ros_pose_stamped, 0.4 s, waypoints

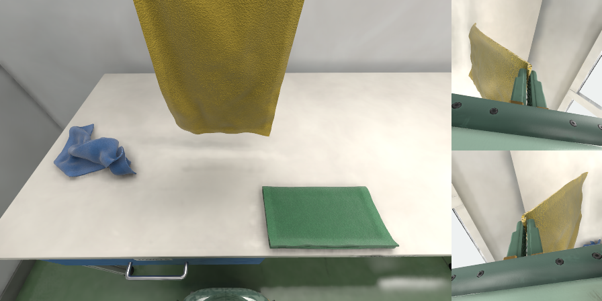R 547 -119 1341, 61 0 -79, -79 -1 -61, 4. L 547 140 1341, 62 0 -78, 78 0 62, 4. Base. Head 0 52. Camera 162 0 1313, 62 0 -79, 0 -100 0
right_pose: {position: {x: 0.5472, y: -0.1194, z: 1.3413}, orientation: {x: -0.672, y: 0.665, z: -0.231, w: 0.228}}
right_gripper: {position: 0.0041}
left_pose: {position: {x: 0.5467, y: 0.1396, z: 1.3414}, orientation: {x: 0.669, y: 0.667, z: 0.233, w: 0.233}}
left_gripper: {position: 0.0041}
base: {forward: 0.0000, left: 0.0000, turn_left: 0.000}
head: {pan: -0.001, tilt: 0.908}

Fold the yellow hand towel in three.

right_pose: {position: {x: 0.5509, y: -0.1195, z: 1.3453}, orientation: {x: -0.671, y: 0.666, z: -0.228, w: 0.231}}
right_gripper: {position: 0.0000}
left_pose: {position: {x: 0.5505, y: 0.1395, z: 1.3458}, orientation: {x: 0.668, y: 0.667, z: 0.233, w: 0.234}}
left_gripper: {position: 0.0000}
base: {forward: 0.0001, left: 0.0002, turn_left: 0.000}
head: {pan: -0.003, tilt: 0.908}
